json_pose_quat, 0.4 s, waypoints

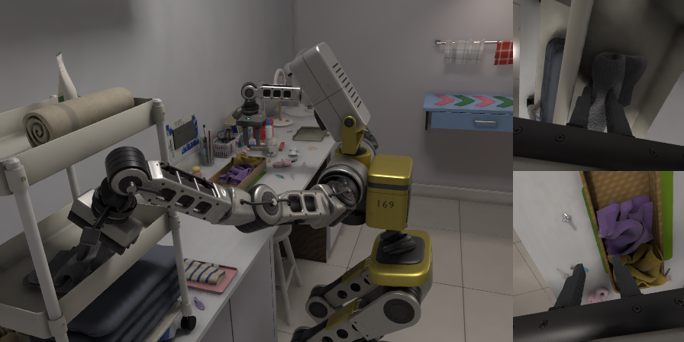R 496 -348 933, 0 0 -100, 100 -7 0, 40. L 384 702 1067, 53 3 -85, 85 4 53, 21. Base. Camera -159 1219 1492, 35 -86 -37, -93 -36 -6
{"right": {"position": [0.496, -0.348, 0.933], "rotation": [0.001, 0.730, 0.683, 0.001], "gripper": 0.040}, "left": {"position": [0.384, 0.702, 1.067], "rotation": [0.187, 0.664, 0.695, 0.202], "gripper": 0.021}, "base": [0.000, 0.000, 0.000]}

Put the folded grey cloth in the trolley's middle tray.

{"left": {"position": [0.391, 0.701, 1.075], "rotation": [0.207, 0.658, 0.689, 0.223], "gripper": 0.029}}
